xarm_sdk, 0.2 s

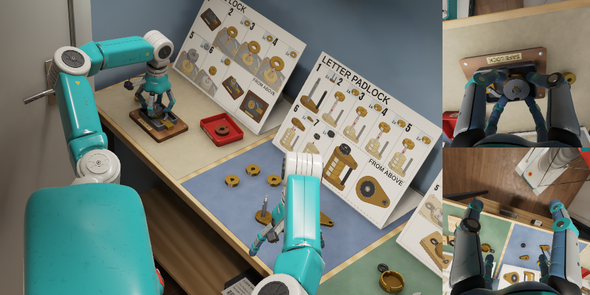R 418 -21 1090, 0 0 -100, 0 100 0, 126, tips 0 -73 123, 72 0 123, 0 72 123, -72 0 123. L 256 726 898, -1 1 -100, -90 43 1, 48, tips 0 31 122, 31 0 122, 0 -31 122, -31 0 123. Base. Camera -7 -976 2215, 20 74 -65, 98 -21 7
right.set_servo_cartesian([418.3, -21.2, 1090.5, 180.0, -0.1, 180.0])
right.set_gripper_position(850)
right.move_thumb(0.0, -72.6, 123.2)
right.move_index(72.4, 0.0, 123.3)
right.move_middle(0.0, 72.4, 123.3)
right.move_ring(-72.4, 0.0, 123.3)
left.set_servo_cartesian([255.6, 726.4, 898.2, 179.2, 0.2, -115.6])
left.set_gripper_position(326)
left.move_thumb(0.0, 31.2, 122.5)
left.move_index(30.8, 0.0, 122.5)
left.move_middle(0.0, -30.6, 122.2)
left.move_ring(-30.7, 0.0, 122.5)
base.move(0.0, 0.0, 0.0)

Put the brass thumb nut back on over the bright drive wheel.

left.set_servo_cartesian([254.8, 726.7, 906.9, 179.2, 0.1, -115.6])
left.set_gripper_position(339)
left.move_thumb(0.0, 30.4, 122.4)
left.move_index(30.2, 0.0, 122.4)
left.move_middle(0.0, -32.7, 123.1)
left.move_ring(-31.7, 0.0, 122.5)
